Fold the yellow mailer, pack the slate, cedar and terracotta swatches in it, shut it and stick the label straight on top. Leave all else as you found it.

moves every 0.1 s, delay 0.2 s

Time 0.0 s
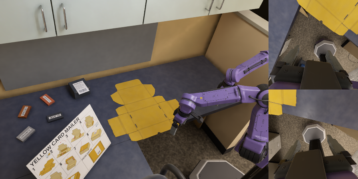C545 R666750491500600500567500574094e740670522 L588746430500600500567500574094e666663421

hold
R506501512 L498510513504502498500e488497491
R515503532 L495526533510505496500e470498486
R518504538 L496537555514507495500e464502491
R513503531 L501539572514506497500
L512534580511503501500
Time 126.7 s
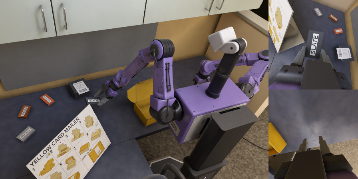C545 R643767530501600500593500536040e717677514 L473749473436575482462489592051e549637455

L550482497488506496500e474486457
L539487499491505496500e435494456
L538488502491506495500e417502458
L546486504490510493500e429507467
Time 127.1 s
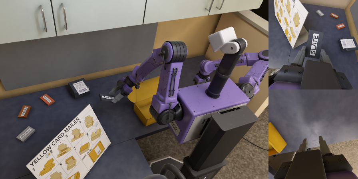C545 R643767529500600500593500536040e717677514 L496738470435572476469504595051e556630442

L560486506488514490500e456507481
L574488509487519487500e479505494
L583494513487524484500e491504506
L585504517488529481500e493506517
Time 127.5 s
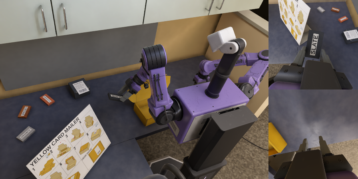C545 R642767529500600500593500536040e718677514 L509735471438574474477515596051e535631431

L584515521491533479500e491509527
L580526525494536478500e489514537
L577535529498538479500e489519544
L573543533502540480500e492523550
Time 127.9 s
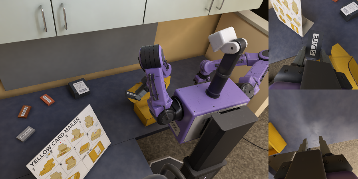C545 R643767530500600500593500536040e718677514 L533735475444581480507529596051e532632434

L569549535506541481500e497526553
L565554537509541483500e503528555
L560556537512540484500e509530554
L555557537513539486500e514533553
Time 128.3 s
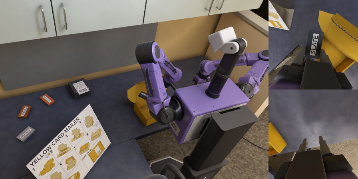C545 R643767530500600500593500536040e718677514 L555746484457590499549524584051e531638448

L547550532513534488500e515531545
L533534521509523492500e511523531
L520518510505513495500e506513516
hold
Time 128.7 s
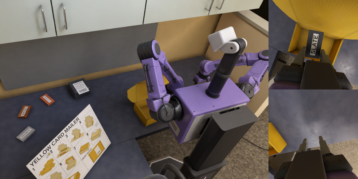C545 R643767530500600500593500536040e718677514 L570761493472594522578508563051e535647464

hold
hold
hold
L500519503
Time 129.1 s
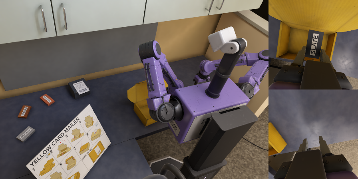C545 R643767529500600500593500536040e718677514 L576768497482593531587500550051e536650468

L499537505e512525526
L498550505e515536534
L498552505e513540533
L499548503501501500500
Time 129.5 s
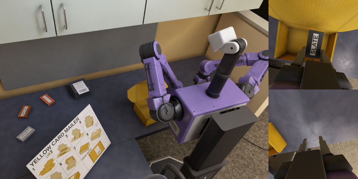C545 R643767529500600500593500536040e718677514 L576772497482594531587500550051e538652471

L500543501
L501534499
L500526499
L500516499
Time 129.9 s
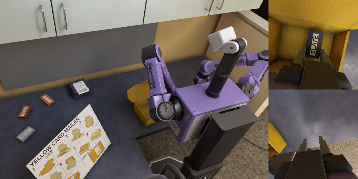C545 R643767530500600500593500536040e718677514 L576787499482593531587500550051e542664480

L500510500500500500519
hold
hold
hold
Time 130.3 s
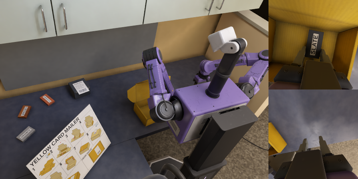C545 R643767530500600500593500536040e718677514 L576793499482593531587500550051e543669483

hold
hold
L501475497
L503451495
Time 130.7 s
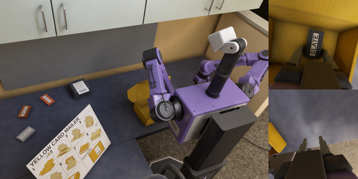C545 R643767530500600500593500536040e718677514 L576794499482593531587500550070e543670484

L504429493e486442461
L505422491499500500500e482441452
L506424490495498501500e480450452
L506429490490496503497e481461456
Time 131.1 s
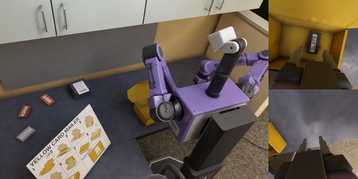C545 R643767530500600500593500536040e718677514 L576781498482593531587500550070e542661479

L507433489485494504500e482472462
L506433487482493505500e485478467
L504430484479491506500e490481470
L500427481477489508496e496481472
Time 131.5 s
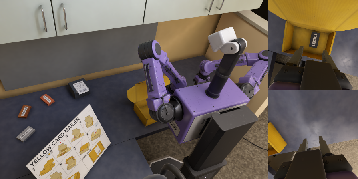C545 R643767529500600500593500536040e718677514 L578759495478595522585507553067e535647465

L493424478475486510500e504480472
L485422475474483512497e511478471
L472426472474479516500e516477470
L458434469475475519496e516479470
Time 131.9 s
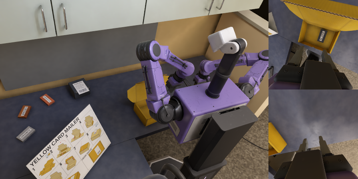C545 R643767529500600500593500536040e718677514 L577737490469595498576526559060e533641456

L443449469479473521500e506487475
L431465470483472522500e499491477
L423483473489472521500e491495479
L419498475494474520495e486498480
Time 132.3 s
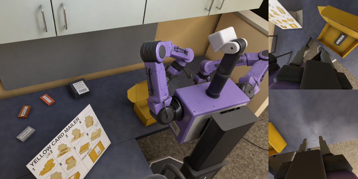C545 R643767529500600500593500536040e717677514 L564718481456584468553553566056e536635446

L418510478500475518500e478502482
L418519480504477516500e471506483
L419525483508478514500e464511482
L420530485511480512496e459515480
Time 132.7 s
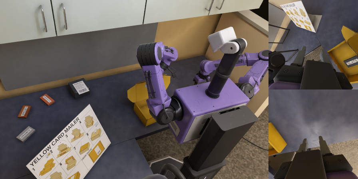C545 R643767530500600500593500536040e718677513 L540717475452573451522564573051e531634440

L421533488513481510500e455520476
L422535489516482508500e452525471
L422536491519482505500e450531464
L423537493521482503496e450535458
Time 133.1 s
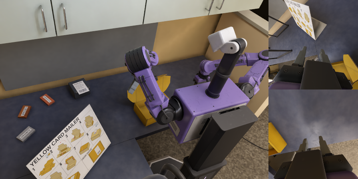C545 R643767530500600500593500536040e718677514 L516726471455573448498557582047e520638434

L423538495523482501500e452541451
L426537497524483499500e456546448
L438532499522485498500e470536456
L452526500519488497500e502499482
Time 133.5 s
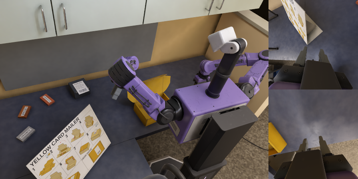C545 R643767529500600500593500536040e718677513 L493736470463582457480538590043e504647423

L461519501516491497500e524473504
L463515502517492497497e531464513
L454515505522490495500e523475510
L447517506526489493500e510490501
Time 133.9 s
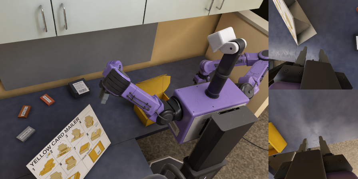C545 R643767529500600500593500536040e718677513 L479744469471590468470523592043e500652415

L454515504522491494500e502498498
Le499501497
L486503501
hold
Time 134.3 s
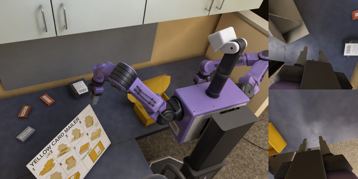C545 R643767529500600500593500536040e718677514 L465750471481597488460503592040e505646417

hold
hold
R499501499 L499502499
R500506500e501506500 L500507500e500506500
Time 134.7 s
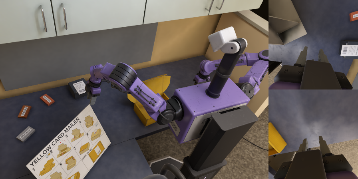C545 R643767530500600500593500536040e718677514 L463750472481598491459500591040e505647417

R500514500e501515500 L501515500e500515500
R501524500e500524500 L501524500e500524500
R500531500e499529501 L500531500e499529501
R500535500e499530502 L499534500e499531502
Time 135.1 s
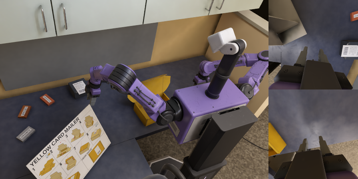C545 R643769529500600500593500536040e717679514 L463752472481598492459500591040e505648417

R500533500e499530501 L499533500e499530501
R500526500e501529498 L500526500e501528498
Le502520497
hold
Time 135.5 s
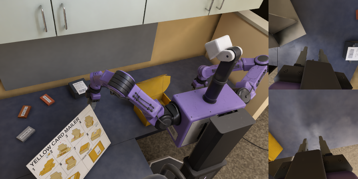C545 R643779530500600500593500536040e717687514 L462762472481598491459500591040e505657417

hold
hold
R500501500
hold
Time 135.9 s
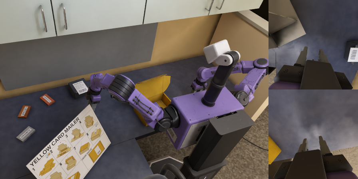C545 R643782529500600500593500536040e718692513 L463765472481598492459500591040e505662416

hold
B500500498
B500500488
B500500470
R501500500 L501500502 B500500452
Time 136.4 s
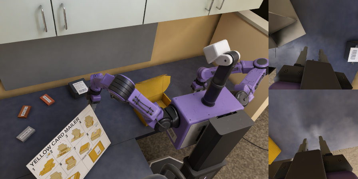C545 R643782529500600500593500536040e718693513 L463765472481598492459500591040e505662417

B500500442
B500500442
B500500451
B500500468
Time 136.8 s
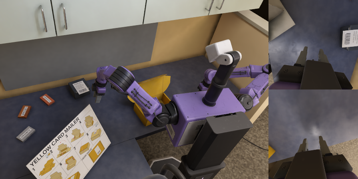C545 R657782525500600500597500523040e727693502 L471765493480598494472500596040e505662430

B502500489
R499500500 L498500498 B511500507
B524500520
B539501530
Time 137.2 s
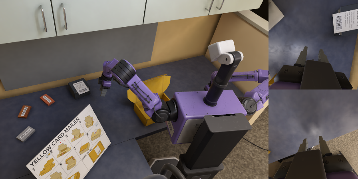C545 R665782522500600500599500516040e735693490 L476765504479598496479500598040e506662442

R498502504 L499503503 B551502539
L499502502 B560502545
B564503547
L499501499 B564503548
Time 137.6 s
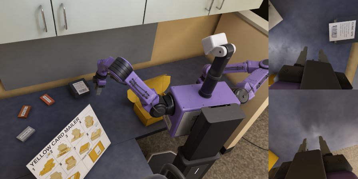C545 R652782543500600500597500525040e726693513 L466765507480598494470500596040e503662446

B561503546
B553502538
B542501531
B528501520
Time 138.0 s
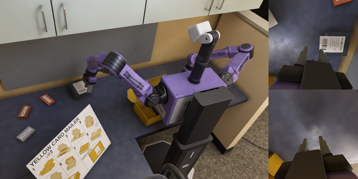C545 R630782571500600500593500537040e708692552 L451765511481598491458500591040e495662455

L502498498 B514500510
L502498499
R502499498
hold
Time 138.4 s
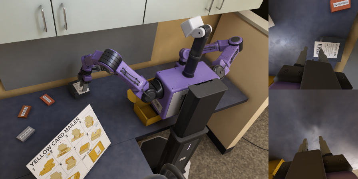C545 R621782581501600500591500542040e697692570 L445766512482598490453500589040e491662460

hold
hold
hold
hold
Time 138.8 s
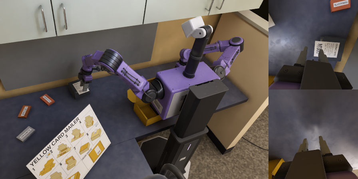C545 R621782581500600500591500542040e697692569 L445765512482598490454500589040e491662460

hold
hold
hold
L477502493498500502500e499500513
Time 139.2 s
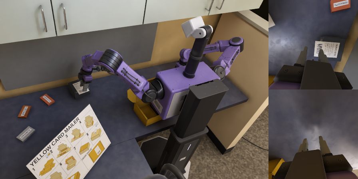C545 R621782581500600500591500542040e697692569 L445765512482598490454500589040e491662460

L454504486497500505500e497502524
L433506480495500507500
L424507478495500509500
L422507476494501510500e478524514
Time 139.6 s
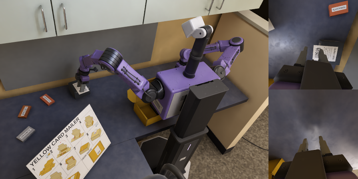C545 R622782581500600500591500542040e697692569 L441766511480597489453500588040e491662462

L421507475494502510500e476529511
L422508474493502511500e475533509
L422508473493502511500e475536510
L422509472493503512500e476539510
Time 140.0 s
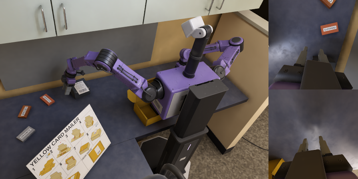C545 R621782581500600500591500542040e697692569 L415768504471594483454502589040e485668468

L422510471492504513500e477542510
L422512469492505515500
L423514468492506516500
L425517466492507518500
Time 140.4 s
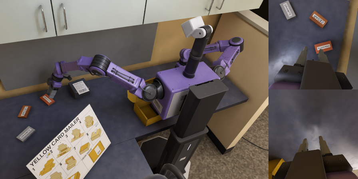C545 R621782581500600500591500542040e697693569 L394771497461590478456503590040e478679471

L427520465493509520500
L431525463493511523500
L437528465494512524500
L455523473496510519500
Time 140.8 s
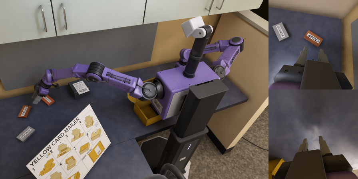C545 R621782581500600500591500542040e697692569 L369777487443578474462503593040e472695475

hold
hold
hold
L499499499500501502500
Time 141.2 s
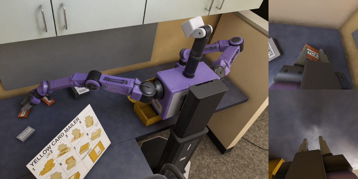C545 R621782581500600500591500542040e697692569 L355784479428566477471501596040e469711477

hold
hold
hold
L498506501500500500497
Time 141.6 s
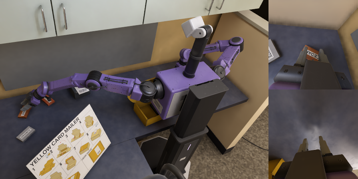C545 R621782581500600500591500542040e697692569 L354783479427564478472500596040e469712477

L497512501500500500494
L495517500
L495519499
L496517499
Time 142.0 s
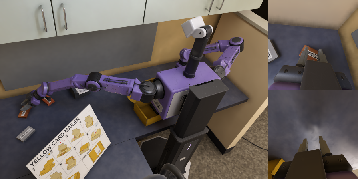C545 R622782581500600500591500542040e697692569 L354785479427564478472500596034e469714477

L498513499
L499508499
hold
L500502500
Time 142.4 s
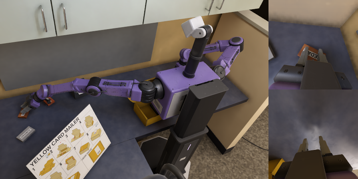C545 R621782581500600500591500542040e697692569 L353790479427564478472500596034e470723477

hold
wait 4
L500502500
L501502500
L504503500500499499500
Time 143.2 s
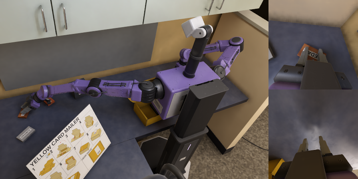C545 R622782581500600500591500542040e697692569 L353791479426564478472500596034e470726477

L507503499
L511503499501499498500
L515503498501500497500
L519503498501500496500
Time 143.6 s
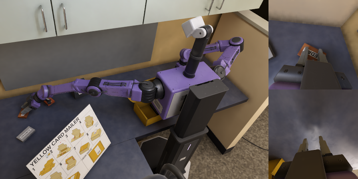C545 R622782581500600500591500542040e697692569 L353791479427564478471500596034e470724477

L523504497501499495500
L527504497502499494500
L530504497502499493500
L532504496502499493500
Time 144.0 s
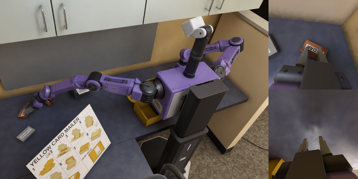C545 R622782581500600500591500542040e697692569 L358791479428566479471500596034e470713478

L532504497501499493500
L533501497502499494500
L528500498501499495500
L519500498
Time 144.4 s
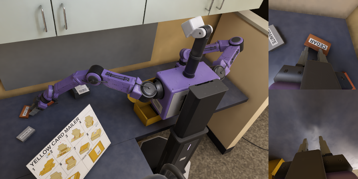C545 R621782581500600500591500542040e697692569 L367792478433571480471500596034e471703480

L509501499500499498500
hold
hold
L501500500
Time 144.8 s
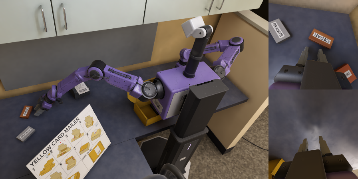C545 R622782581500600500591500542040e697692569 L374792477436574480470500595034e472697482

L501499500
hold
hold
L492495495500501502511
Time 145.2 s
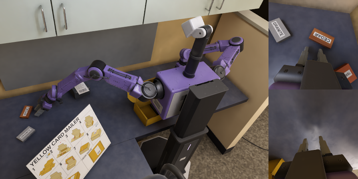C545 R621782581500600500591500542040e697692569 L374793477436574479469500595034e472697481

L483489489499502503523
L475485484499503505500
L472484482499503506512
L470488483498503507500
